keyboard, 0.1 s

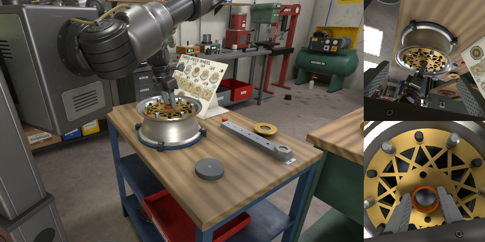R -54 334 882, 18 97 15, 65 0 -76, 42. L -268 171 1072, 44 77 -46, 72 0 69, 110. Base. Camera 477, 0 43 90, 100 1 0

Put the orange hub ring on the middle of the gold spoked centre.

R> f1 e6 x10
